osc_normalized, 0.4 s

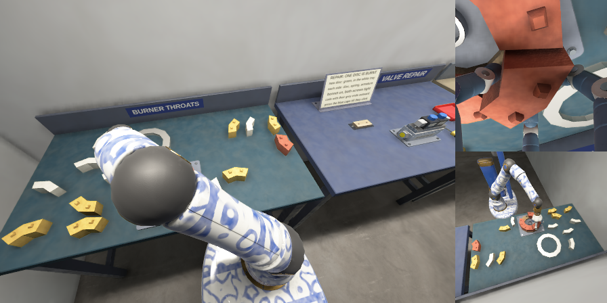R 453 337 71, 27 -2 -96, 83 51 22, 53, tips 0 -41 147, 27 15 146, -28 16 145. Base. Camera 14 135 653, 61 -14 -78, -22 -98 0

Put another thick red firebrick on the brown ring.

[-0.017, -0.007, -0.098, 0.000, 0.000, 0.000, 0.47, 0.000, -0.014, 0.008, 0.001, 0.020, 0.006, -0.003, 0.025, 0.006, 0.000, 0.000, 0.000]
